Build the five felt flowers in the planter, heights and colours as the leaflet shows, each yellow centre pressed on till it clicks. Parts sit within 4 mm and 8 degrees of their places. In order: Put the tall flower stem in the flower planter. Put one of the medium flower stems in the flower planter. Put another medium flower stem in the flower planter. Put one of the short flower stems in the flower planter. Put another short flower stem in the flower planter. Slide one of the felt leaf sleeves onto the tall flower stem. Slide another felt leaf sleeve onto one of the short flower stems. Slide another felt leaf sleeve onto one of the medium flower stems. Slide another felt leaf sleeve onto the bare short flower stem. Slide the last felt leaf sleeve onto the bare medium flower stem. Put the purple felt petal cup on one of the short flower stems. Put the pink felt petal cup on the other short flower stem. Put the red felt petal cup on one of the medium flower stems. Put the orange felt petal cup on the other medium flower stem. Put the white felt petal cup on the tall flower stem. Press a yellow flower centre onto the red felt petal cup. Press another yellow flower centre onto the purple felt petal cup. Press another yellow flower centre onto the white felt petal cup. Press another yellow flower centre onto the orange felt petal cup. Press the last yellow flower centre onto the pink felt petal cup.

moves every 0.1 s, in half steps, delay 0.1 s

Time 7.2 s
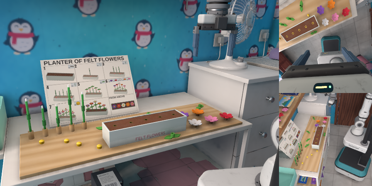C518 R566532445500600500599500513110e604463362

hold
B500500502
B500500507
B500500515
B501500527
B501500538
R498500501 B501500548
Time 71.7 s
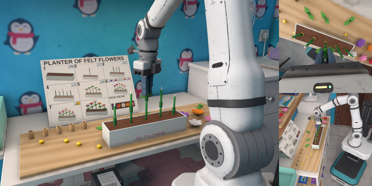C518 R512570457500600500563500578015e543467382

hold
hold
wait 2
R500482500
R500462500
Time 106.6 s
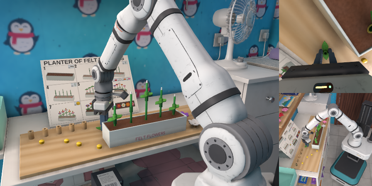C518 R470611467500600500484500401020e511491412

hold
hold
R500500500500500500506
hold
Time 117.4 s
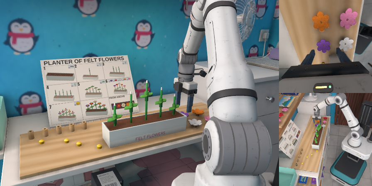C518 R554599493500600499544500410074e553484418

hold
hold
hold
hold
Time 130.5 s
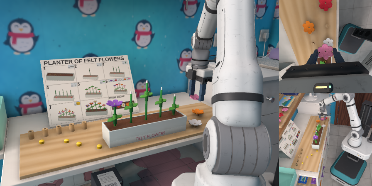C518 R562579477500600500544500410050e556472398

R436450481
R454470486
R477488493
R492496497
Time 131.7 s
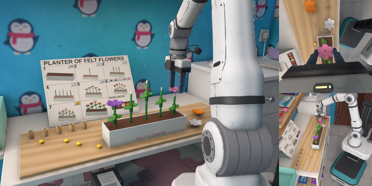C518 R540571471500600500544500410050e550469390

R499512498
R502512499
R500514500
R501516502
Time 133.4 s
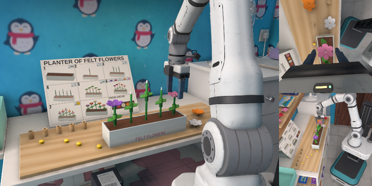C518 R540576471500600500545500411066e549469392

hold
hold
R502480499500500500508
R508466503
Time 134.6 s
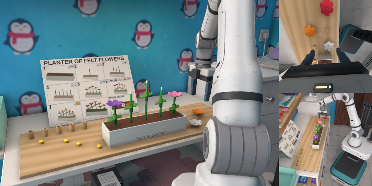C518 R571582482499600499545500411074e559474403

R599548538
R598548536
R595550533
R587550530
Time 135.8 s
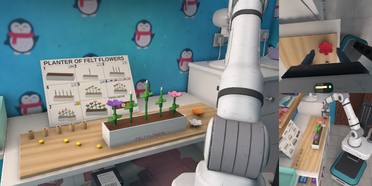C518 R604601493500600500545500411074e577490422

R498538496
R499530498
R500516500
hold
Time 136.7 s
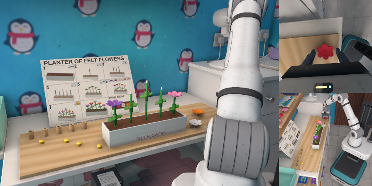C518 R604608493500600500544500410065e578493424

hold
hold
hold
hold
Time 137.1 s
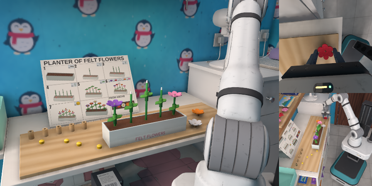C518 R604608493500600500544500410050e578493424

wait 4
R497478499
R491456495
R466436485
R441432472
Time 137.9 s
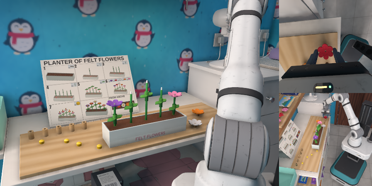C518 R602602492500600500544500410050e577491422

R422430466
R413432461
R408436459
R405440458
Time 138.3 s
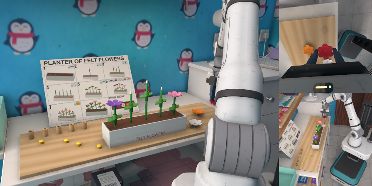C518 R586588485500600500544500410050e568480412

R405442458
R405444458
R405444458
R405446456
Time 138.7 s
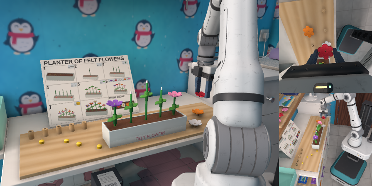C518 R567576477500600500544500410050e559472399

R405446456
R403448457498498501500
R403448457
R403450457
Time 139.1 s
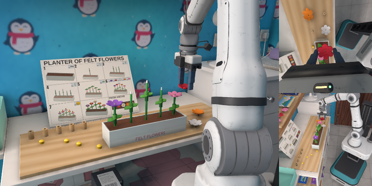C518 R547565468500600500544500410050e552467386

R402452455
R400456456
R397462455
R395470454
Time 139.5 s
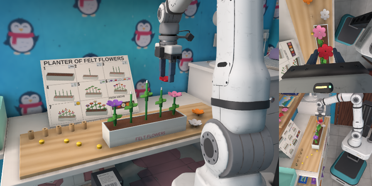C518 R527556459501600500545499410050e549465376

R397488455
R408508459
R436528472
R467538487
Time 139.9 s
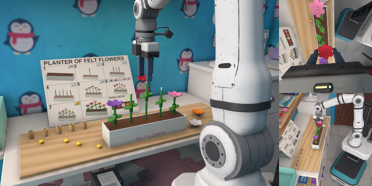C518 R508555450501600500545500410050e546464372

R489528496
hold
R498500501501500502500
hold
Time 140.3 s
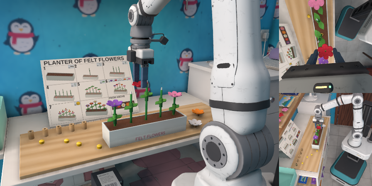C518 R505559449500600499545499410050e545465373

R501500502
hold
hold
R481504502
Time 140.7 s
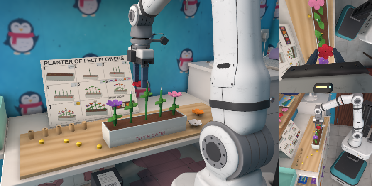C518 R505559449500600500545500410050e545465373

R465508505
R460516505
R469522505
R483518501
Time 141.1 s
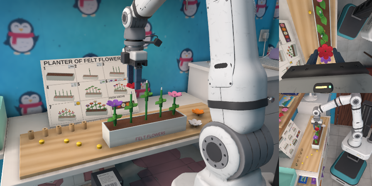C518 R499561450500600500544500410050e542465376

R492514502
R500510500
R502512499
R500514500
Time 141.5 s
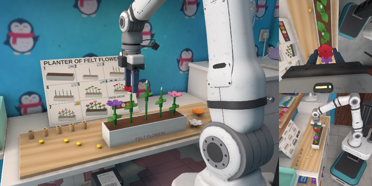C518 R498564450500600500545500410050e540466378

R500516500
R500512500
hold
hold
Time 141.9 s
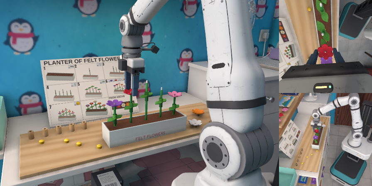C518 R498567450500600500545500410051e540466379

hold
R500500500500500500516
hold
hold
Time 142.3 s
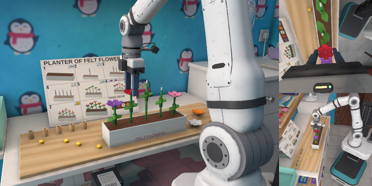C518 R498567450500600500545500410056e540466379

hold
hold
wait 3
R501480502500500500508
R507462506
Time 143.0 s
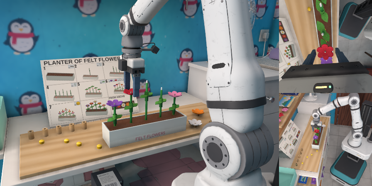C518 R498567450500600500545500410066e540466379

R536464525
R569480547
R590496564
R596502568
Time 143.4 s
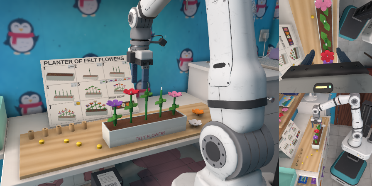C518 R507561457499600500544500410074e542466379

R597506570
R597508570
R598510569
R598512569
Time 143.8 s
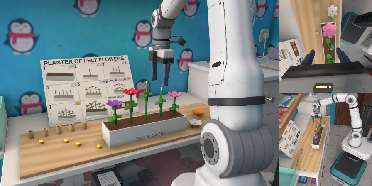C518 R524562469499600499545500410074e546468386

R597516570
R596518568
R595524566
R592532565
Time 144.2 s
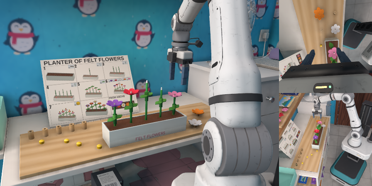C518 R547565484499600499545500410074e550472397

R590546564
R583556560
R576570553
R563584546
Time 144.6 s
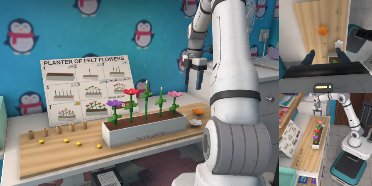C518 R565575497499600499545500410074e557479411

R547596535
R533598524
R518584511
R506560504
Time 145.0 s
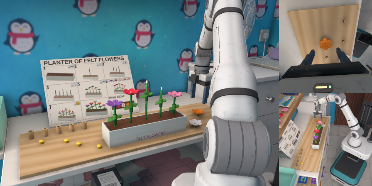C518 R574594504499600499545500410074e562489423

R500532500
hold
R500500500
hold
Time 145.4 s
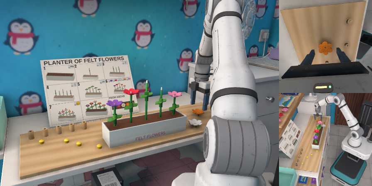C518 R574600504499600500545500410074e563492427

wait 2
R500516500
R500534500
R500540500
R500530500
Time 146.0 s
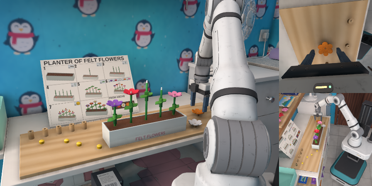C518 R574604504499600500545500410074e563493428

R500516500
hold
hold
R500498500500500500476
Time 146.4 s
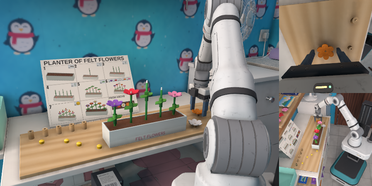C518 R574608504499600500545500410074e563495430

hold
hold
hold
hold
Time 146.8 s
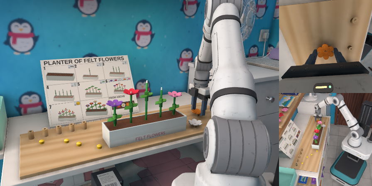C518 R574608504499600500545500410054e563495430

hold
hold
R498502501500500500497
hold
R498500501500500500490
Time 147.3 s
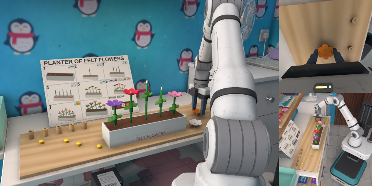C518 R574608504499600500545500410050e563495430

R500500500
R500500500500500500504
hold
hold
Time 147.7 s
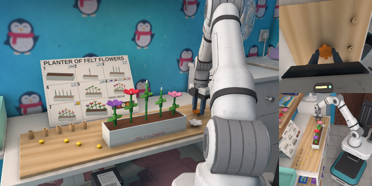C518 R574608504500600500545500410042e563495430

hold
hold
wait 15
R500480500
R496456497
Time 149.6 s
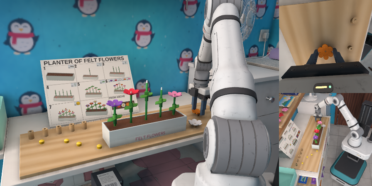C518 R574608504500600499545500410050e563495430

R485430487
R470418474
R454414464
R443418454
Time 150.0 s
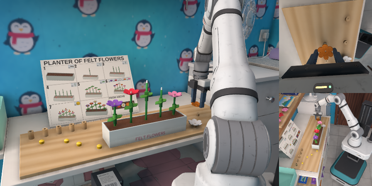C518 R571595502500600500545500410050e561489423

R435424446
R432428444
R431434442
R428438441
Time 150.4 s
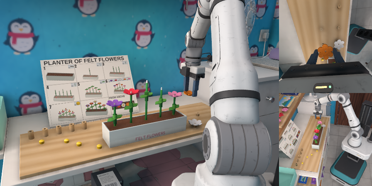C518 R559579491500600500544500410050e555478409

R427438439
R427440439
R428444441
R432450444
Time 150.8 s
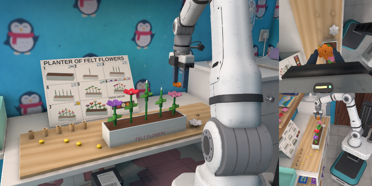C518 R544567479500600500544500410050e550470395

R446464455
R463480469
R482494484
hold
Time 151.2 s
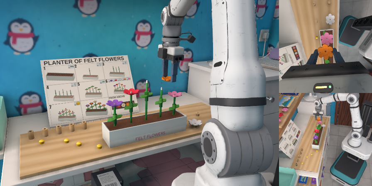C518 R533559469500600500544500410050e548467385

hold
hold
hold
R486502489
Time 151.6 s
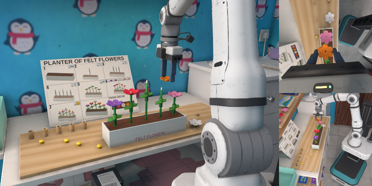C518 R532559469500600500544500410050e548467384

R475508479
R470516474
R478520482
R487520491
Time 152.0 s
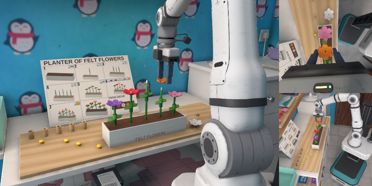C518 R529560466500600500545500410050e547466382

R494514496
R499512498
R500510500
R500514500
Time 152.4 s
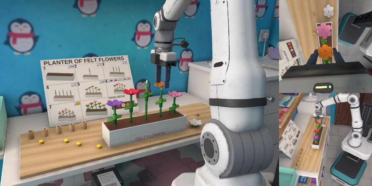C518 R526564464500600500545500410050e547467383

R500516500
hold
hold
R500500500
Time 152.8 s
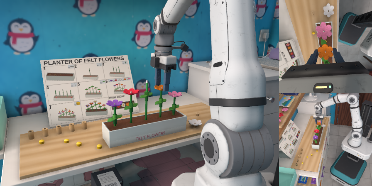C518 R526567464500600499545500410050e546467384

hold
R500500500500500500516
hold
hold
hold
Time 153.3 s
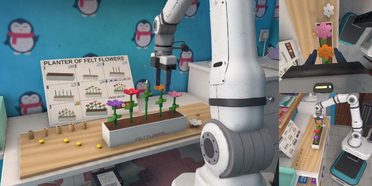C518 R526567464500600500544500410062e546467384

hold
hold
R503482501500500500508
R508466503
R536468510501508502500
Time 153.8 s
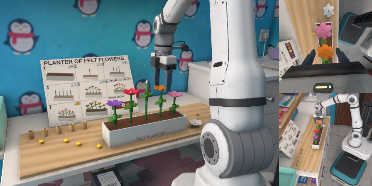C518 R526566464500600499544500410074e547467383

R563486517500516500500
R576502522500526500500
R571510520500534500500
R566514518500538500500
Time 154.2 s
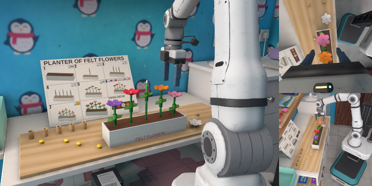C518 R537562467499600500535500406074e549466383

R566518518499538498500
R563524517499538498500
R559532517501540497500
R551544514502538499500
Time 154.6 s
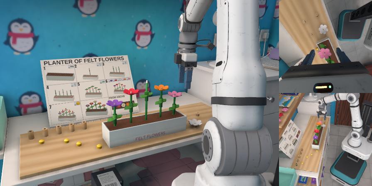C518 R550566470499600500508500400074e552468387

R544550513500538500500
R536558510500538500500
R530562508500538500500
R522566505500538500500
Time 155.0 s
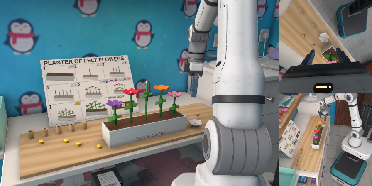C518 R560576473499600500481500402074e555470394

R518566505499538498500
R512568503501538497500
R509570500502534499500
R504564500500524500500
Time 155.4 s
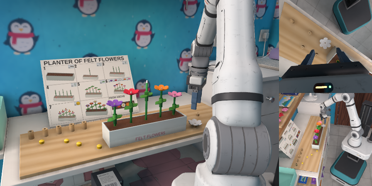C518 R564589474500600500455500411074e557474402

R503552501500512500500
R500530500
hold
hold
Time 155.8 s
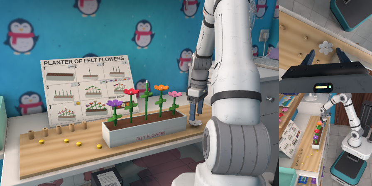C518 R564600474500600500445500417074e558477408

R500500500500500500500
R500502500
R500518500
R500534500500502500500
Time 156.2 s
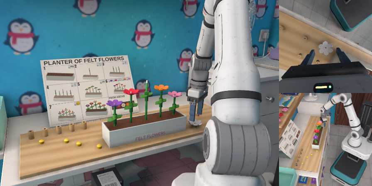C518 R564601474500600500445500417074e558477408

R500538500
R500528500
R499516498
hold
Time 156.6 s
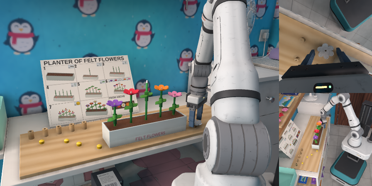C518 R564607474500600500444500417074e558480412

hold
R500498500500500500476
hold
hold
hold
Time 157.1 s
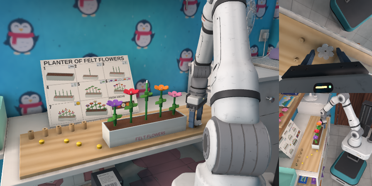C518 R564608474500600500444500417074e558480413

hold
hold
hold
hold
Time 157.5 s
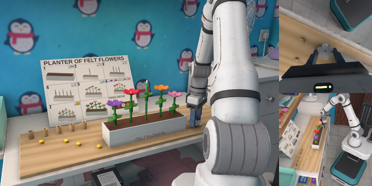C518 R564608474500600500444500417052e558480413

hold
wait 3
R500480500
R498456501500498500500
R496426500500490500500
